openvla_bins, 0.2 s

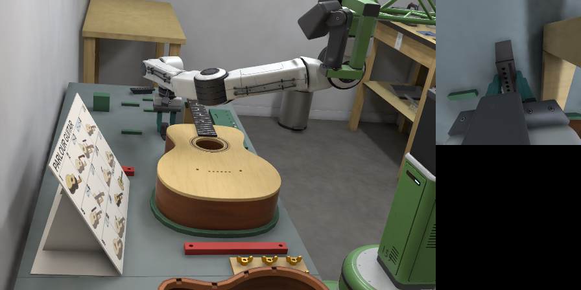R -188 -61 1893, -12 90 42, 98 4 20, 35. Base. Camera 1624, 12 -90 -41

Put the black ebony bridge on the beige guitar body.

128 128 128 128 128 128 0 128 128 128
